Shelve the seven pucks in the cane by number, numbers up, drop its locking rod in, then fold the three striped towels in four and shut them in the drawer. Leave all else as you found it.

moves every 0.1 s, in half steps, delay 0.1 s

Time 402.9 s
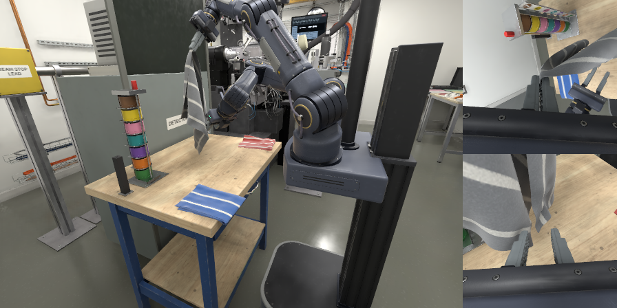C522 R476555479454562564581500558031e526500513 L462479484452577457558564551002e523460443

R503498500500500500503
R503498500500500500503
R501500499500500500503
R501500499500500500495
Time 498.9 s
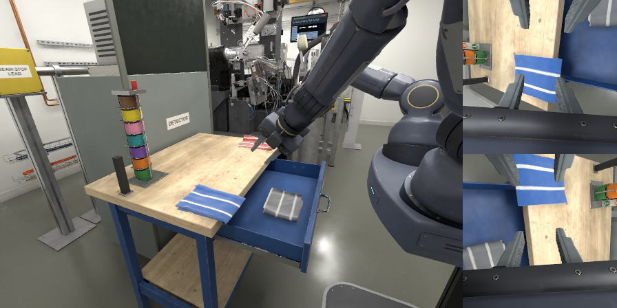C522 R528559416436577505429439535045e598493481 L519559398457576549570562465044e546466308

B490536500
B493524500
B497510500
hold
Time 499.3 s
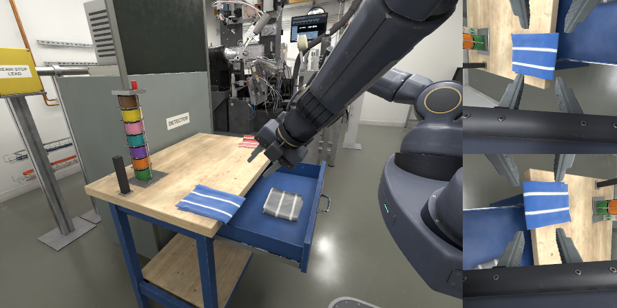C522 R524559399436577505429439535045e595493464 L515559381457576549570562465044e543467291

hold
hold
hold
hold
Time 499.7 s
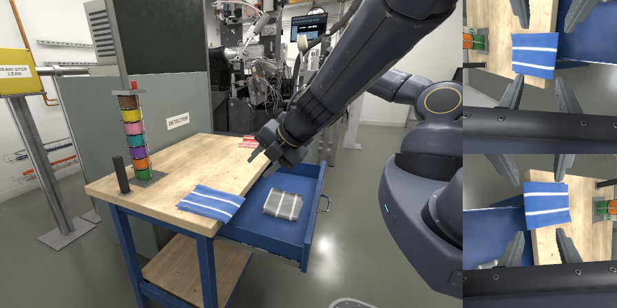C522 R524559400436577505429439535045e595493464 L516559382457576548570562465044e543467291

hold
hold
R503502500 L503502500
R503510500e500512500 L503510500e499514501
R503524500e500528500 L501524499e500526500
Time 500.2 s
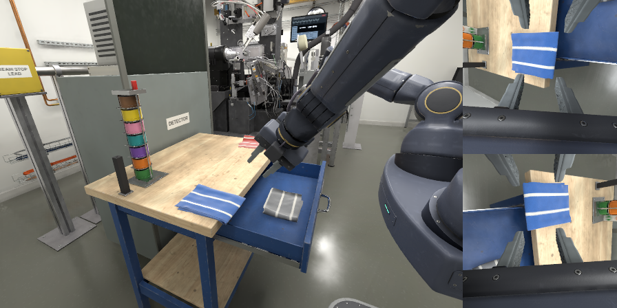C522 R524559399436577505429439535045e595493464 L516559382457576549570562465044e543467291

R501538499e500540500 L501538499e499540501
R501546499e497546500 L503546500e493548502
R503550500e497548500 L503550500e490552502
R503546500e499546501 L503546500e494548500
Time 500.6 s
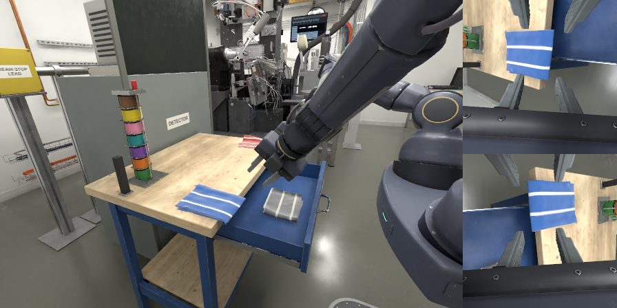C522 R524567399436577505429439535045e595501464 L516567382457576549570562465044e542475291

R501540501e500542500 L501540499e500542500
R503540500e500542500 L501540499e499542501
R503540500e500540500 L503540500e497542500
R501538499e500540500 L501536501e499540501
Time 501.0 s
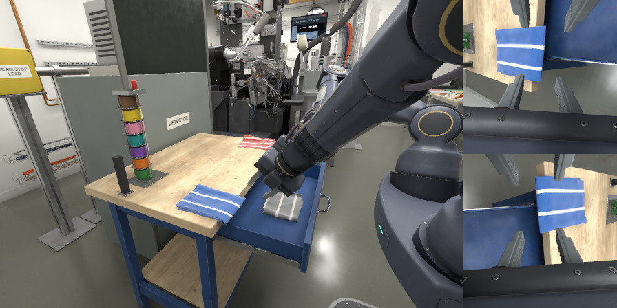C522 R525577399436577505429439535045e594511465 L516577381457576549570562465044e542484291

R500538500e500540500 L503538500e500540500
R501538499e500540500 L503538500e500540500
R503536500e500542500 L501538499e500540500
R503534500e501540501 L501534499e503536500
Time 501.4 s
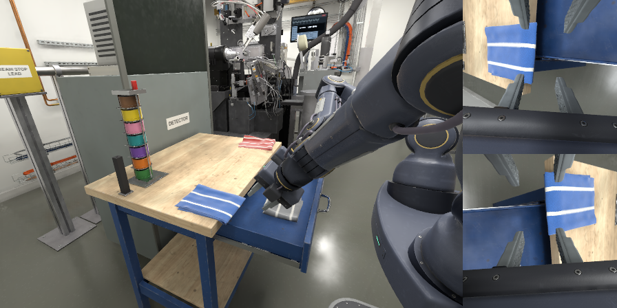C522 R524586399436577505429439535045e594519464 L516585382457576549570562465044e542493291

R501524501e504532501 L503524500e511528500
R503510500 L501510501e508514500
R503500500
hold
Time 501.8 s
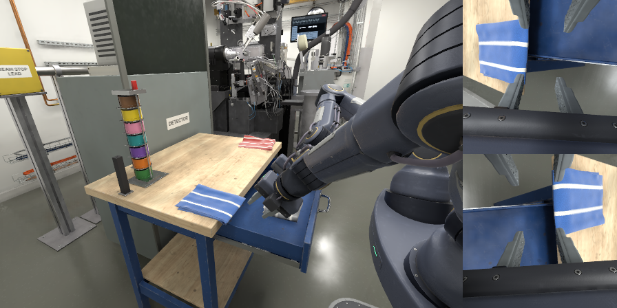C522 R525591399436577505429439535045e595526465 L515591382457576549570562465044e543499291

hold
hold
R486514506505500510500 L489514503505500510500
R472526513511500521500 L474528511509500519500
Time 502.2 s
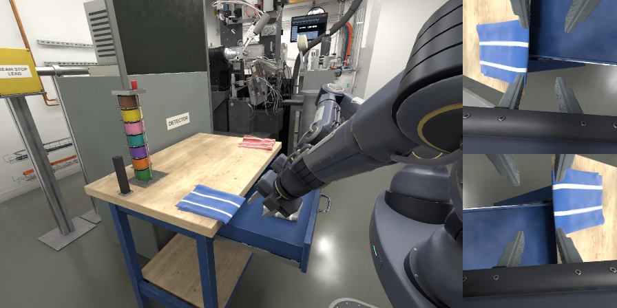C522 R524591399436577505429439535045e595526465 L515591382457576549570562465044e543499291

R467532513511500524500 L468534514511500524500
R467530513511500524500 L468532514512500525500
R469528513511500524500 L469528513511500524500
R472526513512500522500 L472526513511498521500
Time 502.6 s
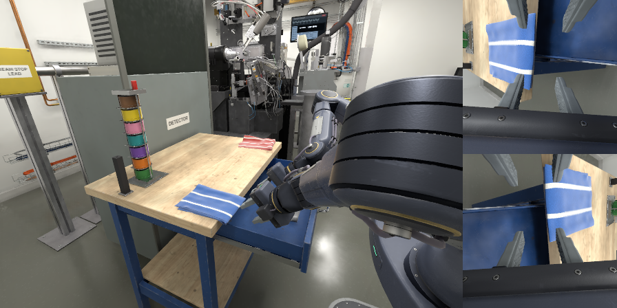C522 R516598403423563511442424529045e589535463 L508599385445563555558576471044e528520289

R485516508508500515500 L483516509506498514500
R496506502 L494504503503500506500
hold
hold
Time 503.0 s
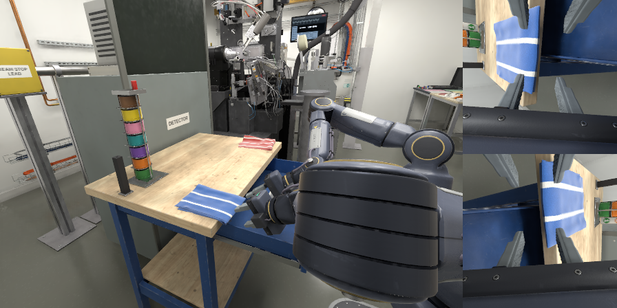C522 R513602404418555514449418526045e587539463 L504601386440556557552582475044e525526289

L503500500
hold
R500498500
hold
hold
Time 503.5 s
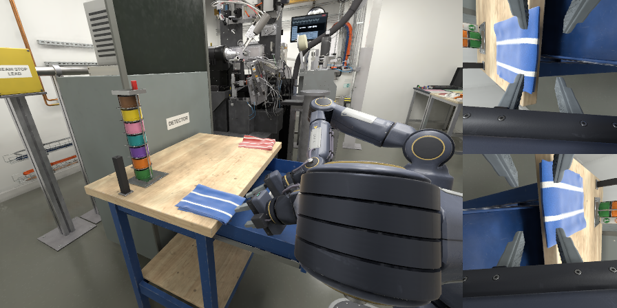C522 R513602404418555514449418526045e587539463 L505602386440556557552582475044e525527289

hold
R493500505500500500508 L490500505500500500509
R483502509500500500515 L481502509500500500515
R478502512e502510504 L479502511
R478502512 L479500511
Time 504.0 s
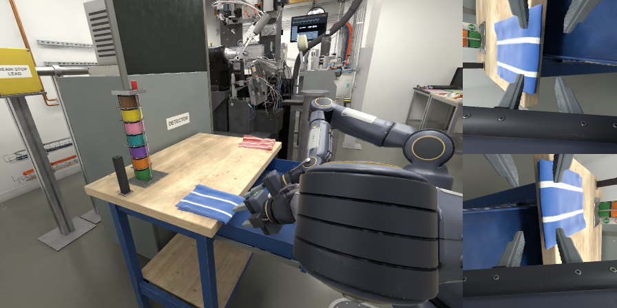C522 R511602405418555514449418526045e587539463 L502602387440556557552582475045e525527289

R479500511 L481500512
R479498511 L479498511
R479496511 L479498511
R479496511 L479498511
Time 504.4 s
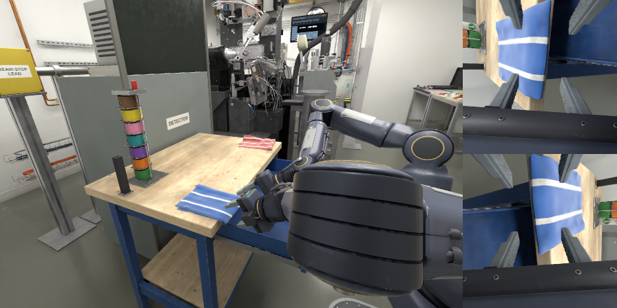C522 R506602407418556514449418526060e588540463 L497602390440556557552582475059e524527291

R479496511 L478498512
R482498511 L481496509
R490498507 L489496506
R499498501
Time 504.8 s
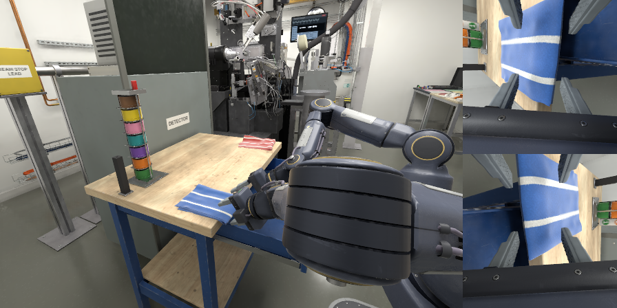C522 R501602410418556514449418526060e587539463 L492602392440556557552582475059e524527293

hold
hold
R501498501500500500490 L501498499501500501490
R501498501500500500480 L501498499501500501480
hold
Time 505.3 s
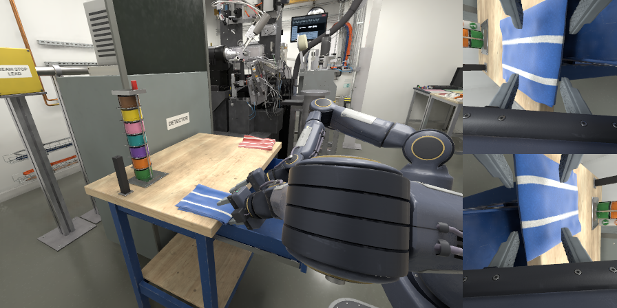C522 R500602410418556513449418526060e587539463 L492602393440555557551582475059e524528293

hold
hold
R501498499500500500490 L501498501499500501490
hold
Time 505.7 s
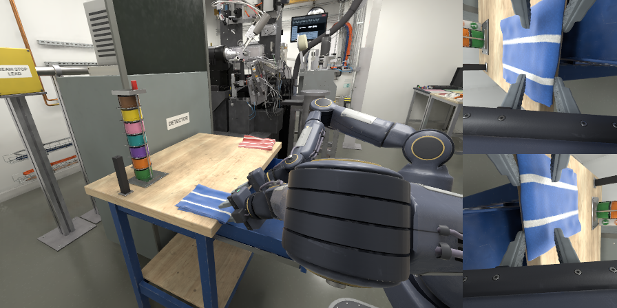C522 R500602410418556514449418526040e588539463 L492602392439555557551582475039e524528293

hold
R501498501
R501498501500500500490 L501496499500500500490
hold
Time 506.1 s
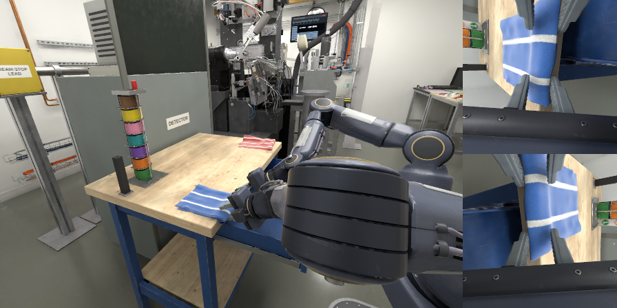C522 R500602410418556514449418526020e588539463 L492602393439555557551582475019e524527293

L503498500
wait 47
R503498500500500500490 L501498501500500500490
hold
hold
L501500499
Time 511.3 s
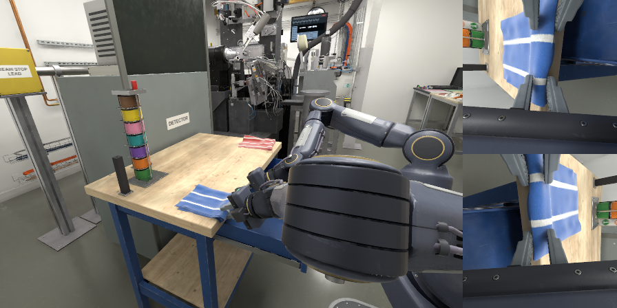C522 R500602410418556513448418526015e588539463 L492602393439555557551582475020e524527293

R501498499500500500497
hold
R501498501500500500503 L503498500
R501498501500500500495 L503498500500500500494
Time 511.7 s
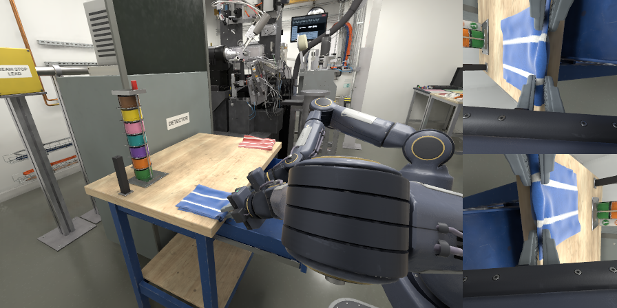C522 R500602410418556513448418526007e587539463 L492602393439555557551582475012e524527293

L503498500500500500494
L501498499500500500495
L501498499500500500495
L501498499500500500495
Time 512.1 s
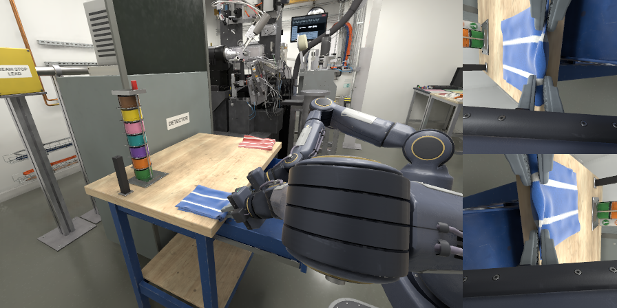C522 R500602410418556513448418526004e588539463 L492602393440556557551582474011e524527293

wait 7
L501498501500500500515
hold
hold
hold
hold
hold
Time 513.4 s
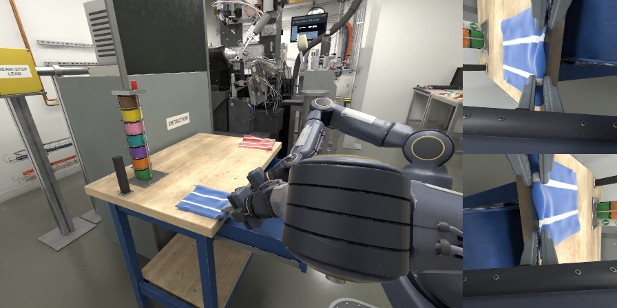C522 R500602410418556513448418526004e588539463 L492602393440556557552582474011e524527293

hold
hold
hold
hold
L503498500500500500514
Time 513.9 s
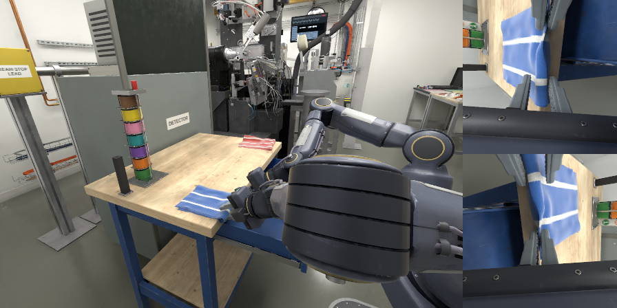C522 R500602410418556513448418526004e588539463 L492602393440556557551582475026e524527293

hold
hold
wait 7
L500498500501500501492
L500498500501500501484
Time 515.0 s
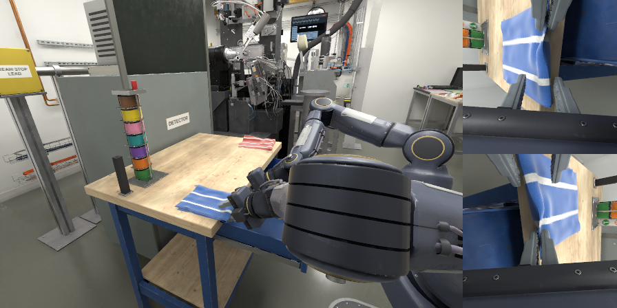C522 R500602410418556513448418526004e588539463 L492602393440556557552582474040e524527293

L500498500
L499496501
L499496501499500501492
hold
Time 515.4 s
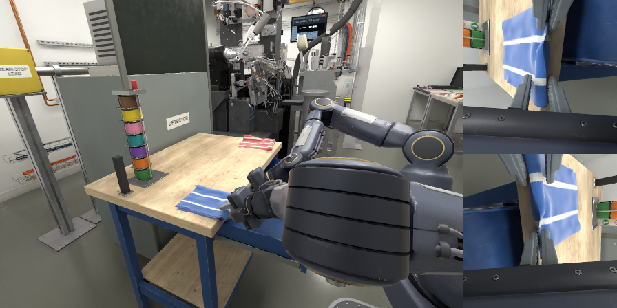C522 R500602410418556513448418526004e588539463 L491601393439555557551582475024e524528293

hold
hold
L503498500500500500493
hold
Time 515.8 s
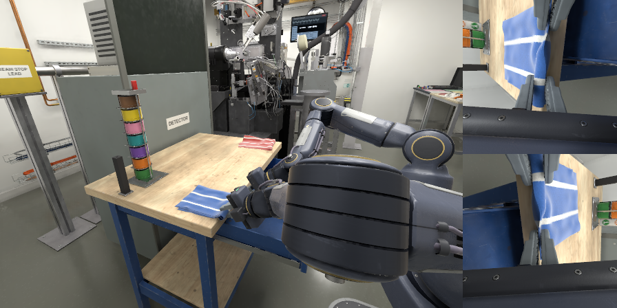C522 R500602410418556513448418526004e588539463 L491601393439555557551582475012e524527293

hold
hold
L501498499500500500494
hold
L500498500500500500495
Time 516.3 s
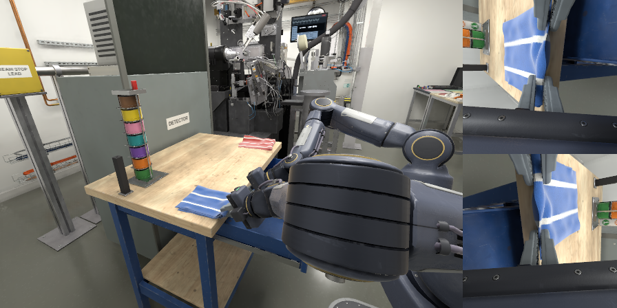C522 R500602410418556513448418526004e588539463 L491601393439555557551582475010e524527293

L501498501500500500495
L503498500500500500495
hold
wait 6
R506484503497500492500 L507486501495500490500
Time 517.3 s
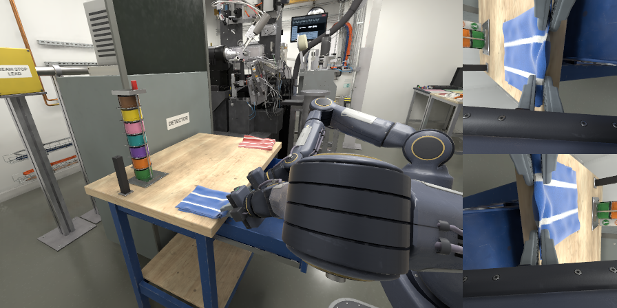C522 R500602410418556513448418526004e588539463 L491601393439555557551582475010e524527293

R510466507492500482500 L514470502491500481500
R513458507489500479500e523452502 L519460503488500478500
R514460505488500478500e523458502 L516460504488500478500
R513460507488500478500e521460501 L513460507489500479500
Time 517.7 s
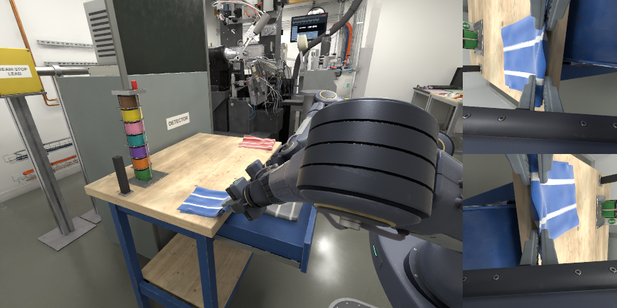C522 R502595411426567510438427530004e592529463 L494595393448567553562572469010e532509299

R513460507489500479500e520466499 L513460507489498479500
R515460511491500481500 L516458509491498481500
R519462512491500481500 L518458513492500482500
R521460516491500481500 L521460516491500481500
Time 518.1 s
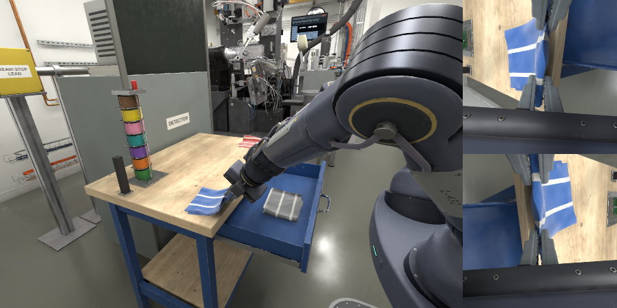C522 R505587413437578504428440535004e597522464 L496587395458577547572560465010e539499304

R522458520492500482500 L523460519491500481500
R525456523492500482500 L526458522492500482500
R525460523492500482500 L528458523492500482500
R525458523491500483500e517496511 L527458524492500485500
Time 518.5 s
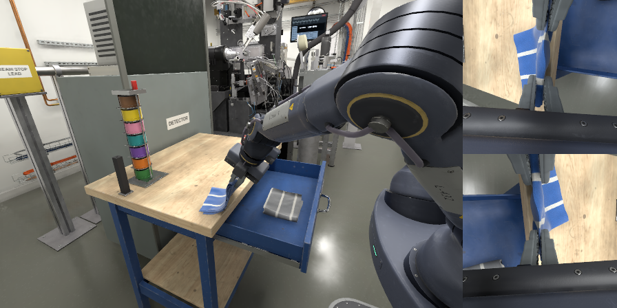C522 R509579417447585499422451538004e602519465 L500579399468585542578549462010e539500304

R524458524492502485500e516498509 L527460524492502485500
R525460526494502483500 L527460524492500485500
R527464524494500483500 L525464526494500483500
R525482526491498483500 L525482529492500482500
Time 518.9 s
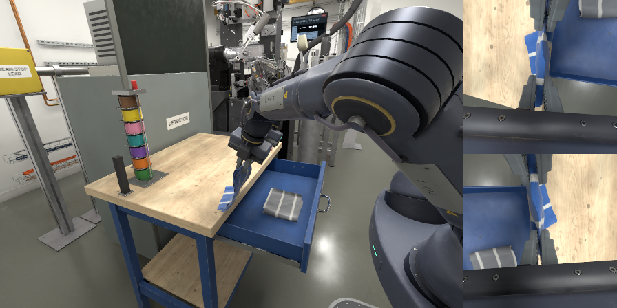C522 R514570423458590494417464542004e606517467 L506570405479590537583537459010e538500309

R521506527491500483500 L522506529491500483500
R511530521494500489500 L511530521494500489500
R502546510498500496500 L500546508
R497552503e488530510 L496552502
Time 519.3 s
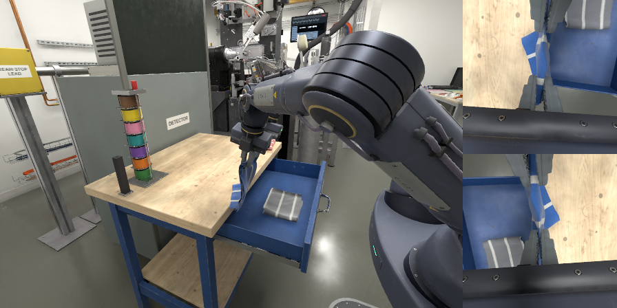C522 R518572428468594488413476543004e607520470 L510572411490594532587524457009e534505317

R496552502 L496552499
R496554502 L494550500
R496554502 L494552500
R497552503 L496552502
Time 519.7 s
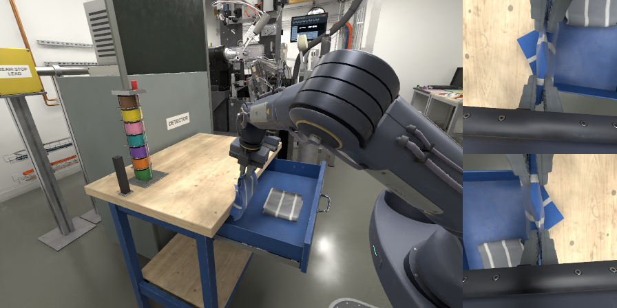C522 R517584429468594489413476543004e605526471 L508584411490594532587524457009e531509319

R499546501 L496548502e483526509
R500528500 L497528500e487520505
R500510500
hold
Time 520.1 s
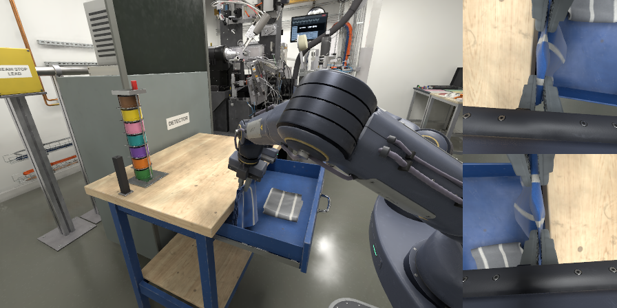C522 R516592429468594489413476543004e604528472 L507593412490594532587524457009e529512320

hold
hold
hold
hold
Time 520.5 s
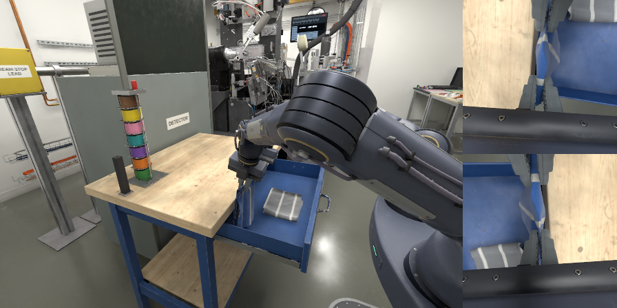C522 R516592429468594489413475543004e604529472 L507592412490594532587524457009e529512320

L500498497
hold
hold
hold
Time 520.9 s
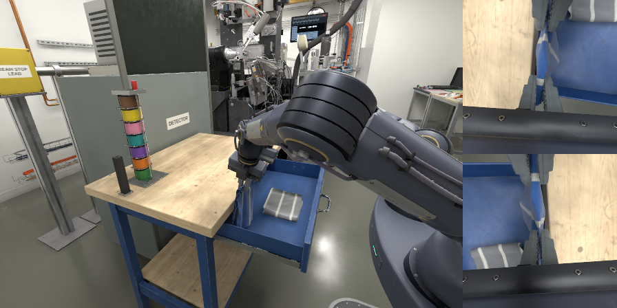C522 R516592429468594489413475543004e604529472 L507592412490594532587524457009e529512320

hold
hold
hold
hold
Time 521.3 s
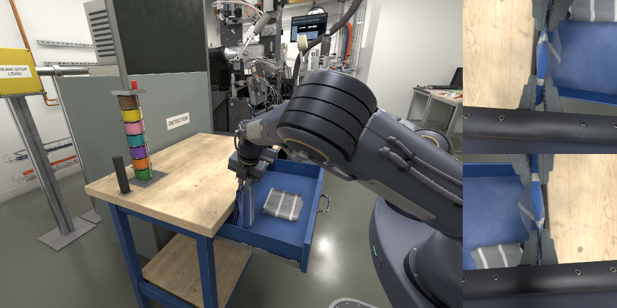C522 R516592429468594489413475543004e604529472 L507592412490594532587524457009e529512320

hold
hold
hold
hold
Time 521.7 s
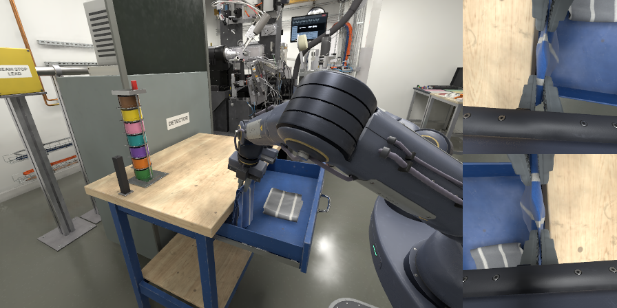C522 R516592429468594489413475543004e604529472 L507592412490594532587524457009e529512320

hold
hold
hold
R501502501507502495500 L500504500507502498500
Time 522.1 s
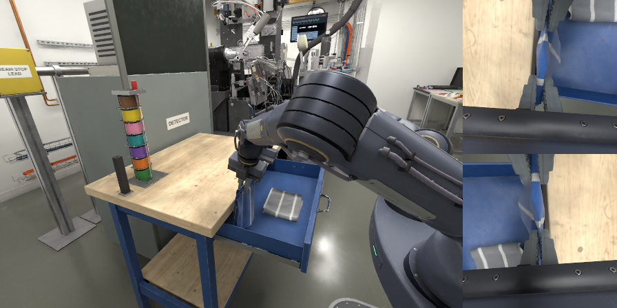C522 R516592429468594489413475543004e604529472 L507592412490594532587524457009e529512320

R500504503512504492500 L497510503513504495500
R499502501515504492500 L496514502515504492500
R499502501515504492500 L496514502515504492500
R499502501515504492500 L496514502514504494500
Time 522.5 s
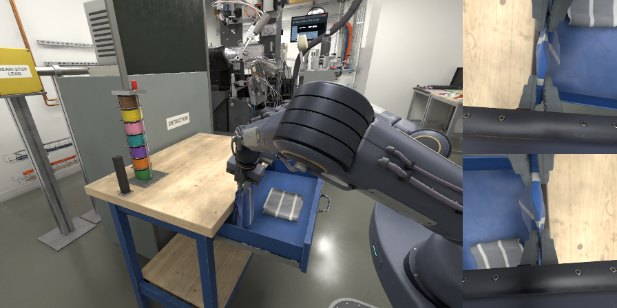C522 R516593430472596496413476543004e601526469 L507595412494592539587524457009e527515317

R499502501515504492500e475498480 L497512503514504494500
L497506503
hold
hold
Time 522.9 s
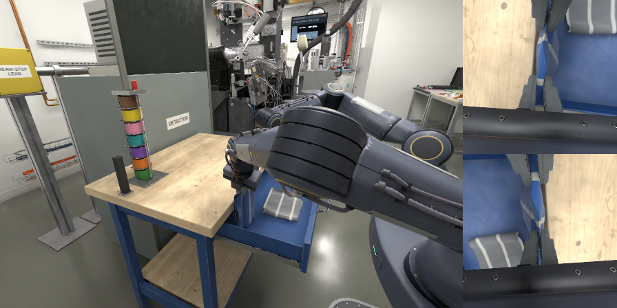C522 R515594430476597506413476543004e596525465 L505597413499588547587524457009e524521313

hold
hold
hold
hold
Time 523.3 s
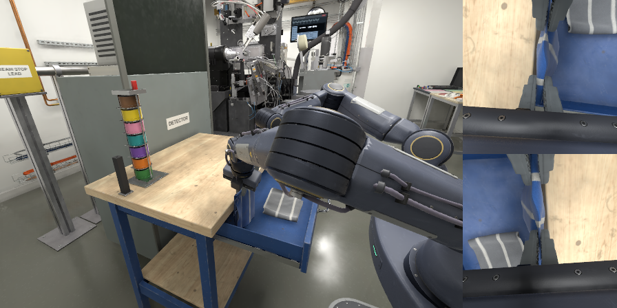C522 R515594430476597506413476543004e596525465 L506597413499588547587524457009e524521313

hold
R503510500 L503510497
R507520498 L506518497
R513520495 L511518494
R519512491 L518512489
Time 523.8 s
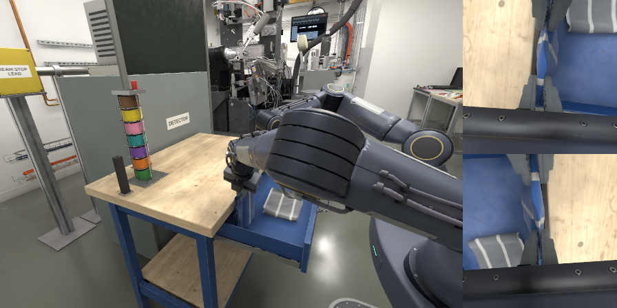C522 R515596430476597506413476543004e596526466 L506600413499588547587524457009e524521313

R525508488 L523508486
R526506489 L526506486
R526506489 L525506488
R526508489 L525506488
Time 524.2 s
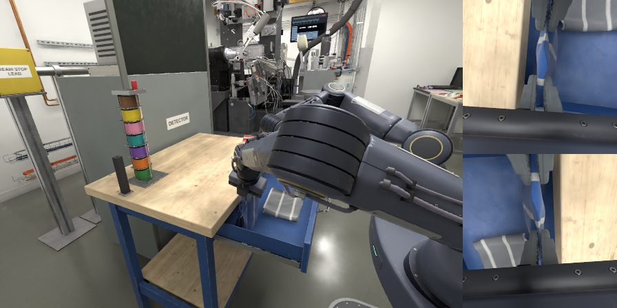C522 R520598428476597506413476543004e598525466 L510602411499588547587524457009e524520312

R526508489e506502505 L525508488
R525508488e504502504 L525508488
R525510488e504502504 L525510488
R525512488e504502504 L526510486
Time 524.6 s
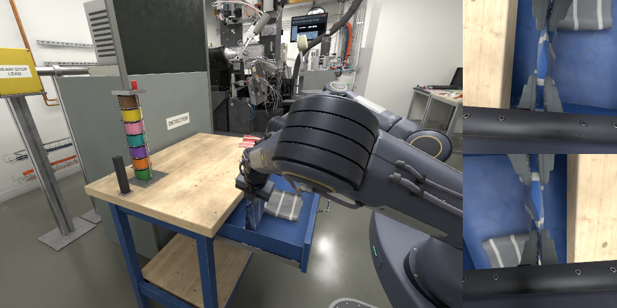C522 R525600425476597506413476543004e600524467 L516604408499588547587524457009e526517311

R525514488499500499500 L525512488499500499500
R524514489 L522514488
R515508495 L514508494
L506502497
